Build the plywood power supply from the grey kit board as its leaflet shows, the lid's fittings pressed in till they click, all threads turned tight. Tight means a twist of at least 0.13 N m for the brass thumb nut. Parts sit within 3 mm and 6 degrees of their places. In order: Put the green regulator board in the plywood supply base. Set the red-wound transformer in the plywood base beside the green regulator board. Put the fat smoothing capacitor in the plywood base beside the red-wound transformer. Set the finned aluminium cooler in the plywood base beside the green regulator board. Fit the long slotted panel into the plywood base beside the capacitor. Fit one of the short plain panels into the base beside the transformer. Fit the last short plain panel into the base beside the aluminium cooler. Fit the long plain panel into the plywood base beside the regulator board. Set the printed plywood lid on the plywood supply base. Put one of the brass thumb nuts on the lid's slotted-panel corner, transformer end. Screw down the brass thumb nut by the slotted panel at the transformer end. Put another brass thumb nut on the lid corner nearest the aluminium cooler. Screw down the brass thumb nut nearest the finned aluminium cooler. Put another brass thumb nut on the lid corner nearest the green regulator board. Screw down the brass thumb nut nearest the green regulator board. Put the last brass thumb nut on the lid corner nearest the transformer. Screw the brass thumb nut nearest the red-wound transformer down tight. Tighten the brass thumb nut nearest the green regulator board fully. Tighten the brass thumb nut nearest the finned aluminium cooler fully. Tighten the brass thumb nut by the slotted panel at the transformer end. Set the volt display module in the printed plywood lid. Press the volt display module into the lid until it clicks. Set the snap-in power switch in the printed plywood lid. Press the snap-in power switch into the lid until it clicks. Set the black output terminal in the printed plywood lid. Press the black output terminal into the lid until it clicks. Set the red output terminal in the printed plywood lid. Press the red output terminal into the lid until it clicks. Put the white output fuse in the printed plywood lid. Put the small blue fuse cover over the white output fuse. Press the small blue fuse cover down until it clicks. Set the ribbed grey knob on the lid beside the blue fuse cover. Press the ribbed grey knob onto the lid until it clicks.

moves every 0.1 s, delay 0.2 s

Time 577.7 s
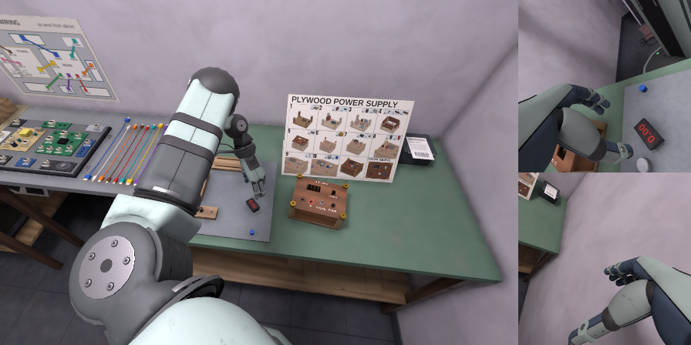C552 R631553207500600500568500573081t513490603i518589604m503590605r489590602e559503209 L493660360501600500444501583056t513495605i520426605m505426605r492466556e479564343 E543552

L499500498
L499503498
L499509499
L499520499
L499530498500499501500
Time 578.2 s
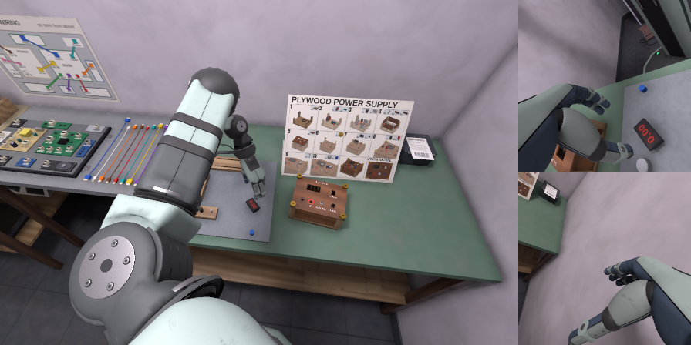C552 R631553207500600500568500573081t513490603i518589604m503590605r489590602e559502209 L493660360501600500444501583056t513495605i520426605m505426605r492466556e479564343 E543552

L499534498
L499533498
L499529498
L499524498
